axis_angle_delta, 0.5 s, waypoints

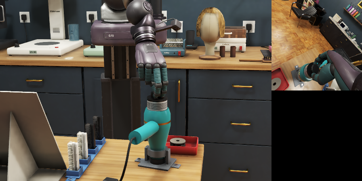R 582 93 213, 0 1 -100, 98 19 0, 26, tips 13 24 124, 24 65 125, 5 64 125, -10 43 56, -22 42 51. Base. Camera 1663 -15 497, -97 4 -25, 5 100 -2

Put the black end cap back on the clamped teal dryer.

position: -0.1 0.0 0.0; rotation: -0.01 0.00 -1.00 64.1; gripper: 1.1; thumb: 0.5 1.9 -0.5; index: -0.1 -0.9 -0.3; middle: 0.1 -0.8 -0.3; ring: 0.0 0.0 0.0; little: 0.1 -0.1 0.1
base: 0.0 0.0 0.0
